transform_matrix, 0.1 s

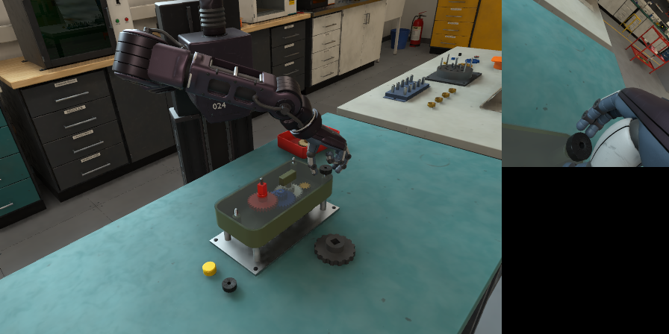R 465 99 115, 1 0 -100, 13 99 0, 36, tips 13 15 104, 20 63 105, 5 64 106, -9 34 54, -18 34 48. Camera 1030 -274 518, -81 29 -51, 37 93 -6
matrix: -0.991 0.134 0.006 0.465 0.134 0.991 -0.004 0.099 -0.006 -0.003 -1.000 0.115; gripper: 0.036; thumb: 0.013 0.015 0.104; index: 0.020 0.063 0.105; middle: 0.005 0.064 0.106; ring: -0.009 0.034 0.054; little: -0.018 0.034 0.048

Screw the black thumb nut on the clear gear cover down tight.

matrix: -0.977 -0.213 0.006 0.466 -0.213 0.977 -0.001 0.101 -0.006 -0.002 -1.000 0.115; middle: 0.005 0.065 0.106; ring: -0.008 0.034 0.055; little: -0.018 0.033 0.048
